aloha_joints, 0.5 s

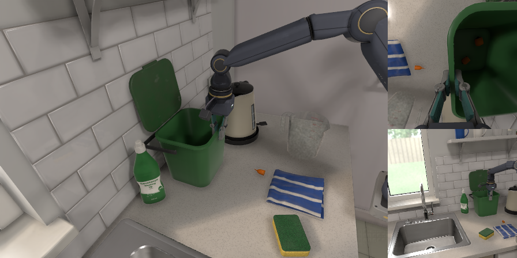R joints 1 34 25 78 -15 66 102, 597 125 1082, 8 2 -100, 97 22 8, 8. Camera 259 586 1477, 58 -61 -54, -76 -64 -10
[0.023, 0.596, 0.432, 1.369, -0.268, 1.150, 1.784, 0.09]

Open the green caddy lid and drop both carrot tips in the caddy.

[0.056, 0.464, 0.443, 1.556, -0.232, 1.077, 1.788, 0.00]
